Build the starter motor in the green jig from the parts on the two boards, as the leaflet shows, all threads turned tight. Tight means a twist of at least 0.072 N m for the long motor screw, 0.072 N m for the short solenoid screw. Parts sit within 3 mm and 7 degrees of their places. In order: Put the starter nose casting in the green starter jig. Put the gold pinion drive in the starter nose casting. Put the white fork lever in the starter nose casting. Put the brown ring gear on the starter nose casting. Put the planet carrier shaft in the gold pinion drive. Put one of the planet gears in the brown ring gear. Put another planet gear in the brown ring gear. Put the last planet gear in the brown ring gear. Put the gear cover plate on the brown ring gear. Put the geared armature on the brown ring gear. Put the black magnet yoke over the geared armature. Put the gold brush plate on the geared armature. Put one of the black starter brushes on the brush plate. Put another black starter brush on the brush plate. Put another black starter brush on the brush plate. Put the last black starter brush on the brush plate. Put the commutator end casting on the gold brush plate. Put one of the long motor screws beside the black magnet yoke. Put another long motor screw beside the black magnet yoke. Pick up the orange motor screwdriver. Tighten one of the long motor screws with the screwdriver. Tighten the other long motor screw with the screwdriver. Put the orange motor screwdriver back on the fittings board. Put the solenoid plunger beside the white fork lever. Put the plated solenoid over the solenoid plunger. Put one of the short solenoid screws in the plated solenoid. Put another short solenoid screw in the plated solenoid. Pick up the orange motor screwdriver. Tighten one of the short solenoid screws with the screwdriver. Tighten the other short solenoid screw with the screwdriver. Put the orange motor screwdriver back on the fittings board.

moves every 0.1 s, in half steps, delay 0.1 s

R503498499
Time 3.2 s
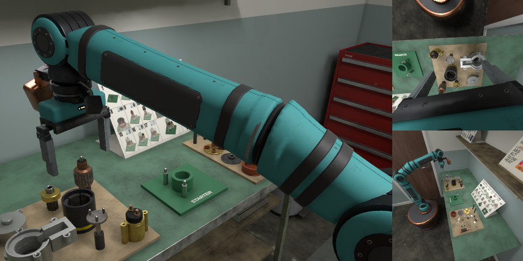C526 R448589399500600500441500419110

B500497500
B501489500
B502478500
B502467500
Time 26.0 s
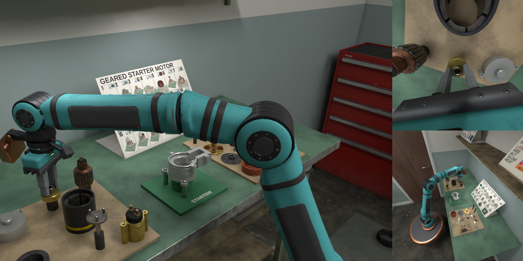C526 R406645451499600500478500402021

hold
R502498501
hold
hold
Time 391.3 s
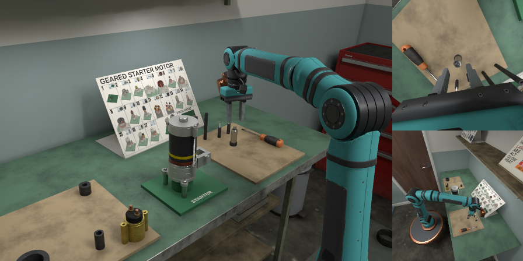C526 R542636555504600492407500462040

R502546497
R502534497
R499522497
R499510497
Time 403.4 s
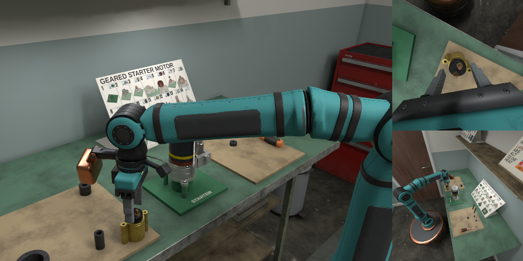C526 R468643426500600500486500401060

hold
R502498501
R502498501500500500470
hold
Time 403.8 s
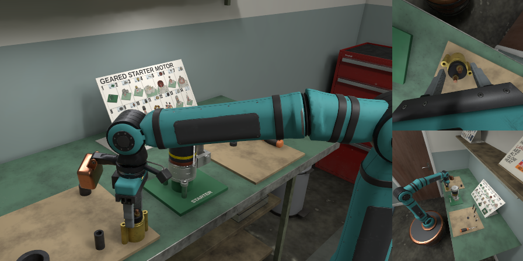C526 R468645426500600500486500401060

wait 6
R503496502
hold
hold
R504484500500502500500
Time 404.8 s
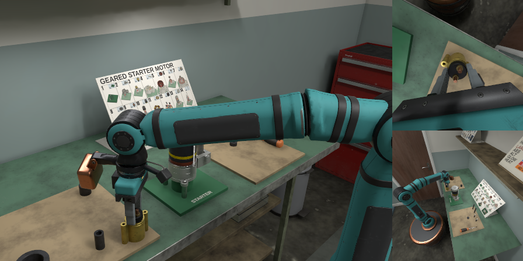C526 R468645426500600500486500401041

R504466500500506500500
R504434500499514502500
R505406503499524502500
R510382508502532501500
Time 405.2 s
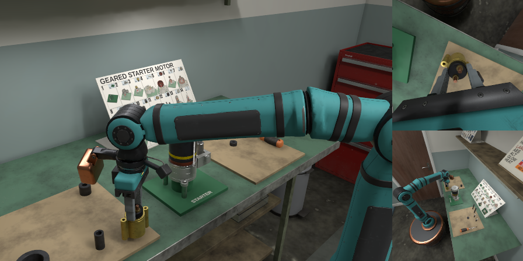C526 R468640426500600500482500402041

R514372512502538501500
R523372517500542500500
R531376526500542500500
R545384539500540500500
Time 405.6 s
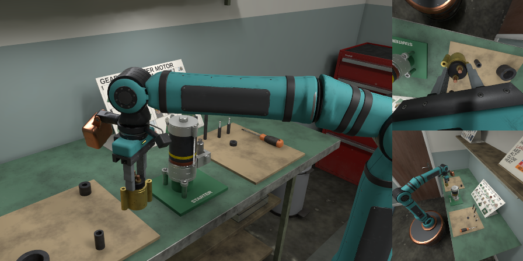C526 R470618428500600500460500408041

R558392548500536500500
R572408560500536500500
R580424570500536500500
R582438580501536498500
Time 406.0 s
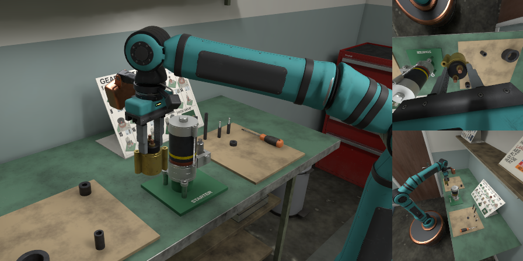C526 R480599436500600499439499421041

R581444586501534498500
R571446594501536498500
R566446600502536501500
R558448605502538501500
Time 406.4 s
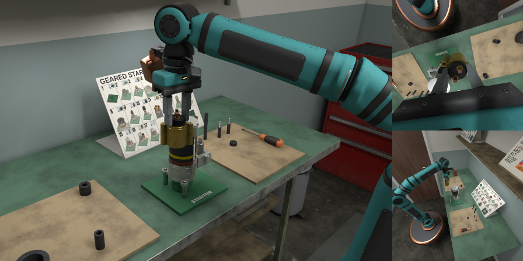C526 R494589452500600499422499437041

R552450609503540499500
R545452612501540498500
R539458615501542498500
R536474616500546500500
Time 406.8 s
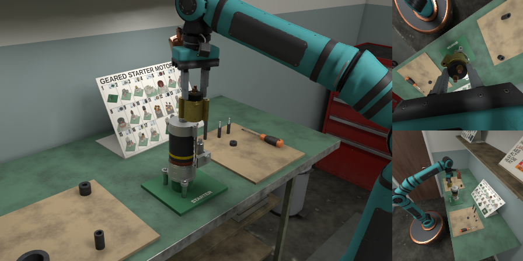C526 R503580472500600500409499459041

R535496611501550498500
R528532589501550498500
R521564562501546498500
R512594532501542498500
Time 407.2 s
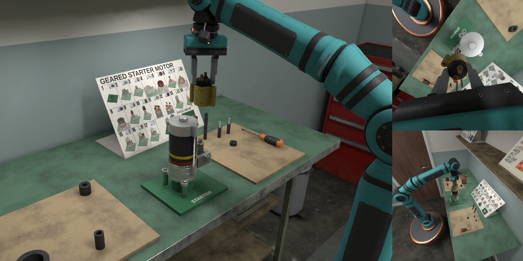C526 R509579492500600499401500489041

R505606512500538500500
R500598500500532500500
R498578492500524500500
R493548487501514498500
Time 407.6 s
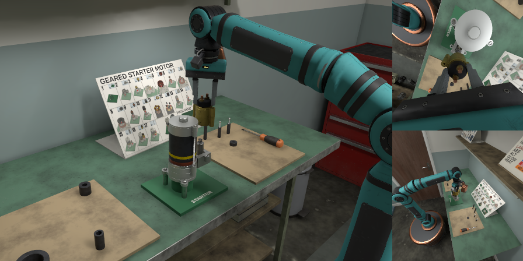C526 R510598496500600499401500514041

R491526484
R493508487
hold
hold
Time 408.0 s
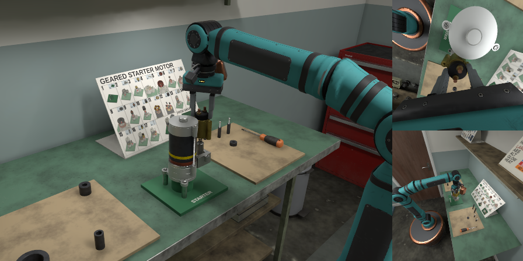C526 R509606494500600500402501520041

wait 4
R500496496
hold
hold
hold
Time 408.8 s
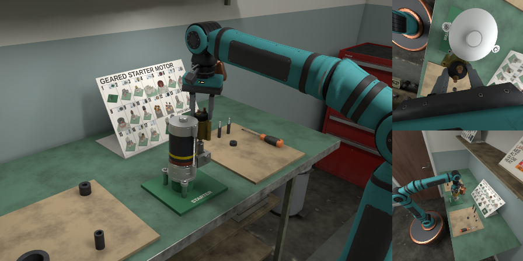C526 R509606493500600500402500520041

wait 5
R501500498502502501500
R501506498
R501510498
R501512498
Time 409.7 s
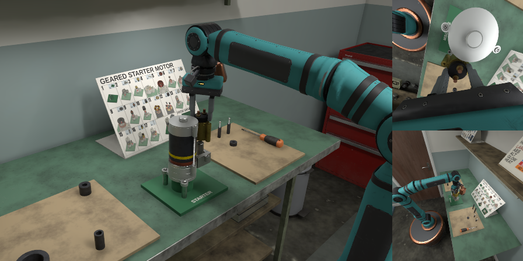C526 R509607493500600500402500521041

R501514498
R501514498
R501514498
R501512498
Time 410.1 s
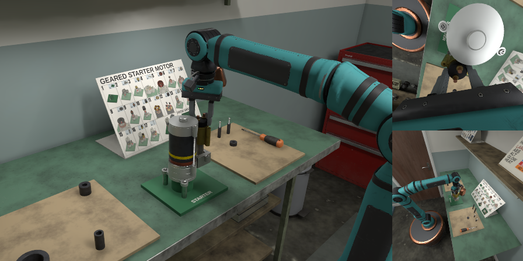C526 R508611493500600500402500521041

hold
hold
hold
R503504499
R503514499
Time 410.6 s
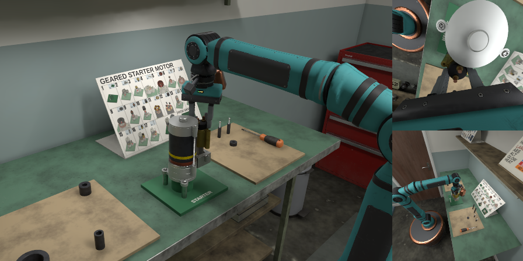C526 R508613493500600500402500521041

R501524498
R501526498
R501522498
R501514498
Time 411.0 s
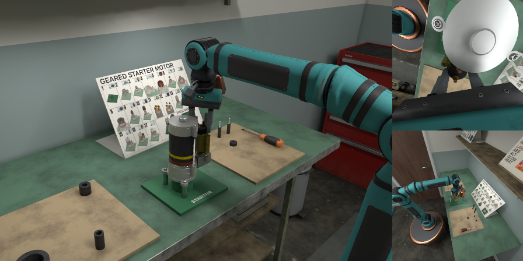C526 R508617493500600500402500521041

hold
R501494498
hold
hold
R503498499501500503511
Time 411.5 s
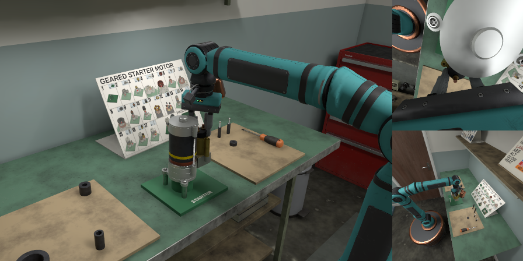C526 R508620493500600500402500521041

hold
R501498498500500500500
hold
hold
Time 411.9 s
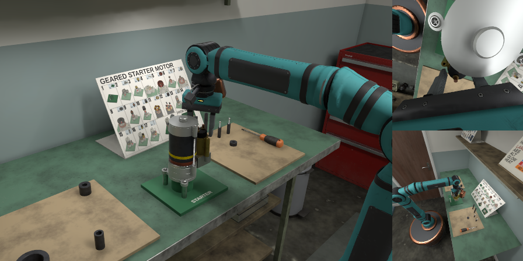C526 R508619493499600500402499521052

hold
R503484499
R503470499
R503454502
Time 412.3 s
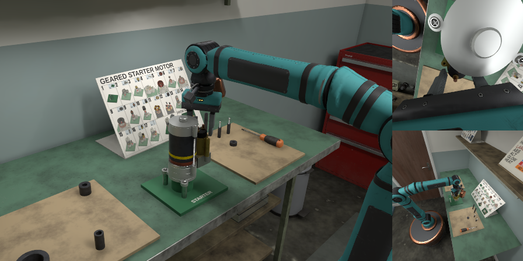C526 R508618493500600500402500521052

R507446504
R510442510
R515448515500498500500
R521460528
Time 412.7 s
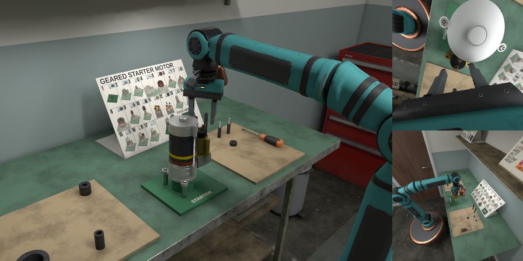C526 R510608495500600500402500521052

R530470542500496500500
R546480566500492500500
R557486587500488500497
R564490604500488500500
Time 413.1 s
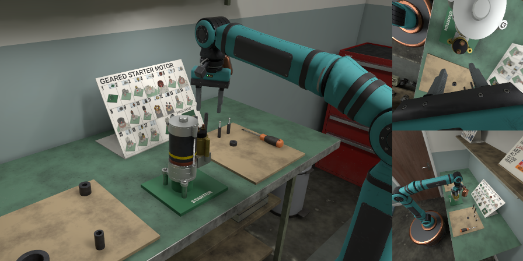C526 R516603504499600500401499517052

R560492611501490498500
R551494618503490499500
R540494623503488499500
R529492626503488499500
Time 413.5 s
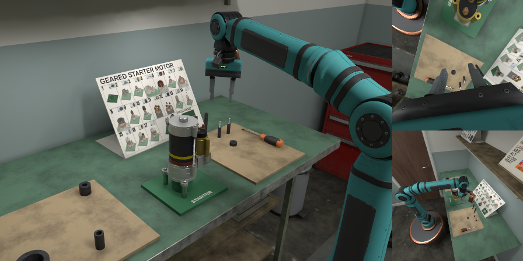C526 R526602525499600500400499510049

R521494628501488498500
R512500628501488498500
R508512626500488500500
R505536615502488501500
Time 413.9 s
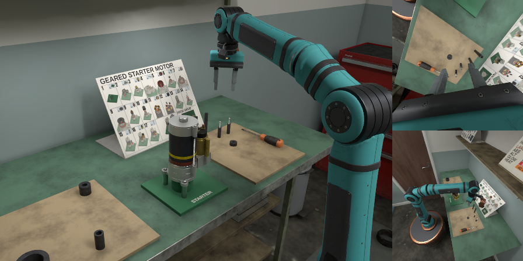C526 R529602550499600500400499502049

R505564599502486501500
R502590574503486499500
R500608553501486498500
R500612530503486499500
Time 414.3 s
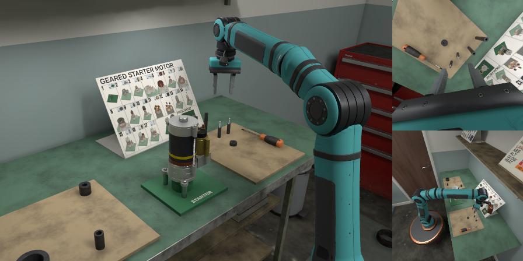C526 R530615568499600500400499493049

R501604514502488501500
R501578503502492501500
R500552500
R499524497
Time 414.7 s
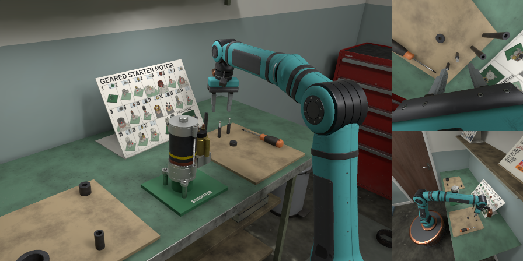C526 R530633571499600500401499486049

R499508497
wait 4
R500496496
hold
hold
R499496497
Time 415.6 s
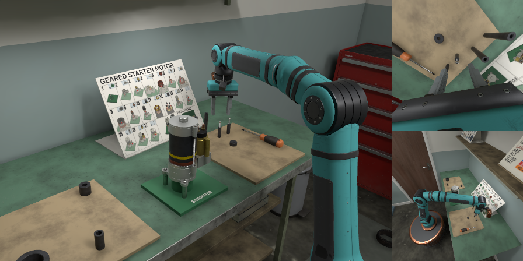C526 R530636571499600500401499486049

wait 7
R502506497500498500474
R502516497
R502530497
R501538498501500498500
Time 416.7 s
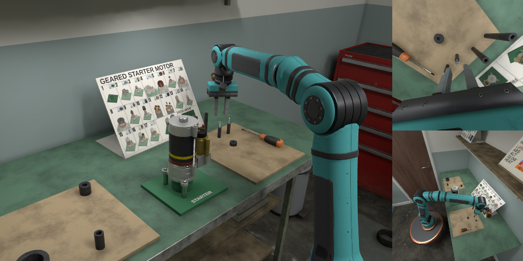C526 R530637571499600500401499485023

R501534498
R500524496
R500510496
hold
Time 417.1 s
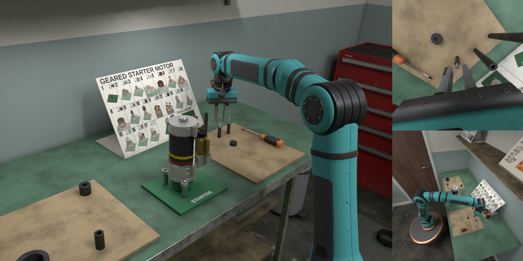C526 R530644571500600500401500485023

hold
R501498498500500500477
hold
hold
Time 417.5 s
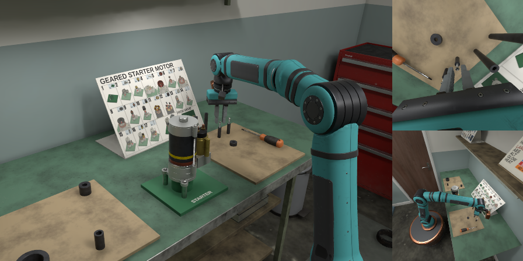C526 R530644571500600500401500485008

hold
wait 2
R499484497
R499468497
R499446497
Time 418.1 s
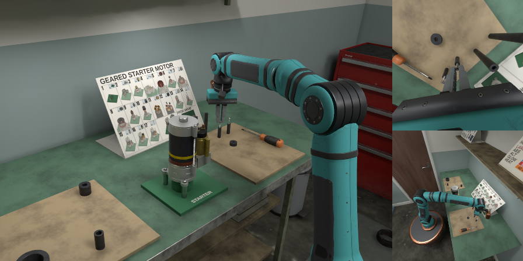C526 R530643571500600500401500485008

R502434497
R502436497
R499444493
R490450472500496500500
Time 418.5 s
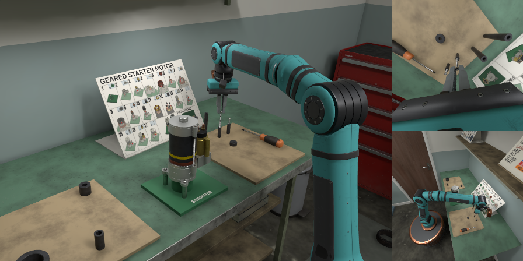C526 R530632571500600500401500485008

R480448445500492500500
R469444416500488500500
R460448398500488500500
R457452387500488500500
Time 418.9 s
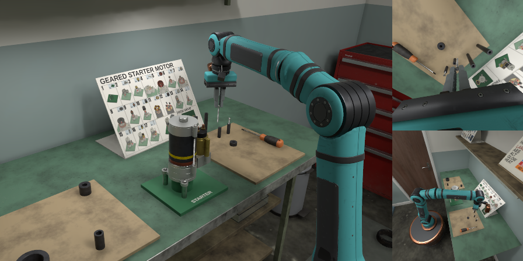C526 R525623560500600500402500480008

R457452384499488502500
R457452384497488501500
R458452385497490501500
R456452386500486500500
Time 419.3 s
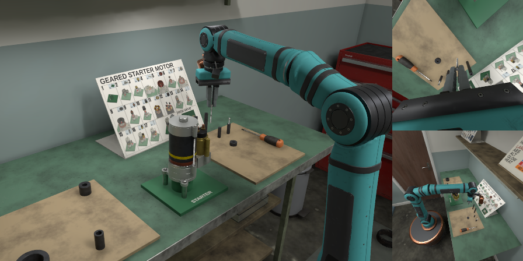C526 R517615539500600500404500472008

R457452384500482500500
R457452384500478500500
R458454385497478501500
R459456393497480501500
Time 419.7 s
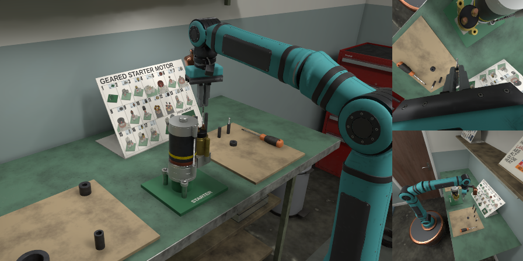C526 R509606518501600501408501461008

R463460402499484502500
R472470427499488502500
R481478451499492502500
R493488476
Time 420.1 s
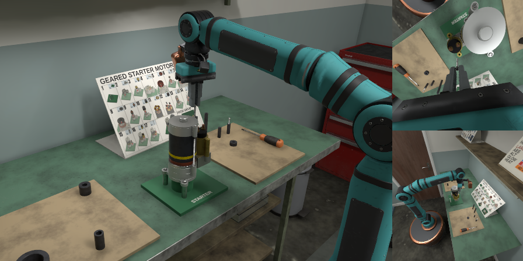C526 R503599501500600501412500452008

hold
hold
hold
hold
R501498498
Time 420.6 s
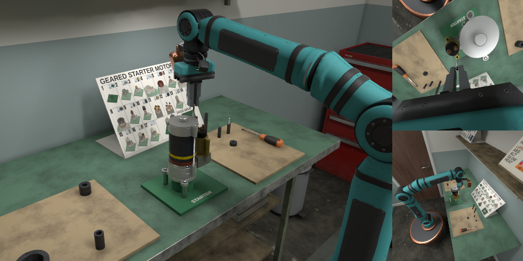C526 R502599499500600500413500451008

hold
R500500500
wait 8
R503502499500502500500
R504508500501504498500
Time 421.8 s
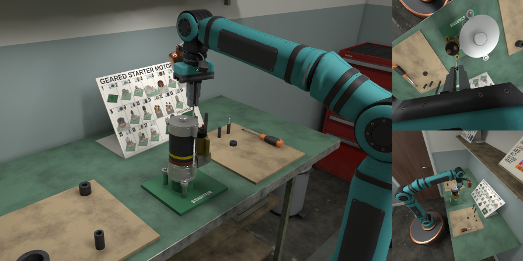C526 R502599500500600500413500451008

R504518500
R503524499
R501524498
R501518498
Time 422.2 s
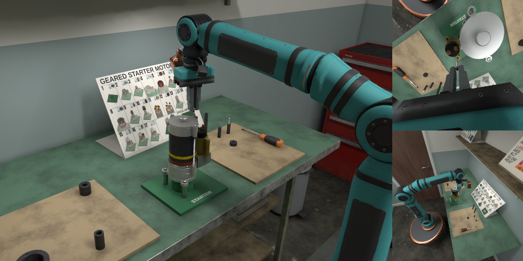C526 R502603500501600500412501453008

R501514498
R501510498
R501506498
hold
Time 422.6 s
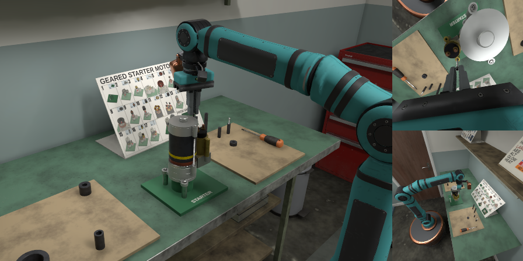C526 R502606500501600500412501453008

hold
R503498499
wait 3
R501510498
R501522498
R501538498
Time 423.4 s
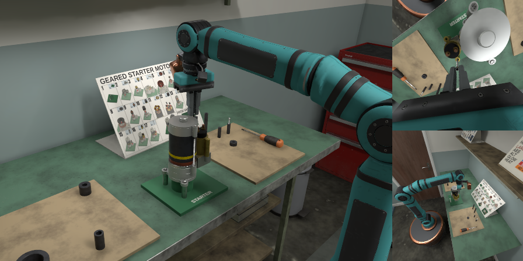C526 R502607500501600500412501453008

R501548498
R502548497
R501540498
R503528499
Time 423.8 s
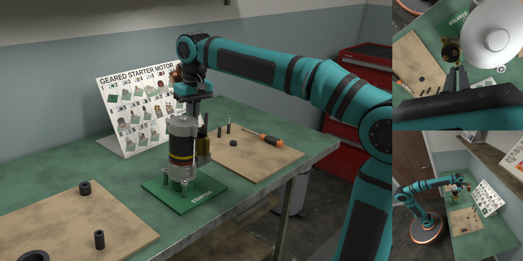C526 R502615500501600500412501453008

R503520499
hold
hold
R503498499500500500500
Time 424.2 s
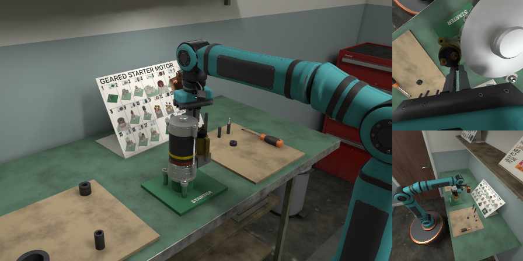C526 R502620500500600500412500453008

hold
hold
R503498499500500500510
R503498499500500500507
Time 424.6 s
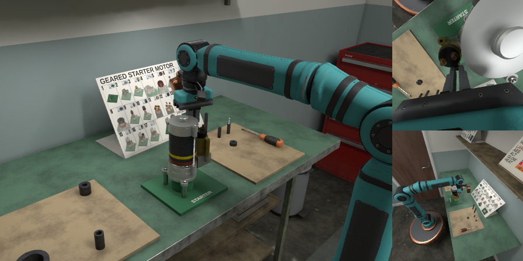C526 R502620500500600500412500453009

hold
hold
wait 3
R501486498
R502474501500502500500
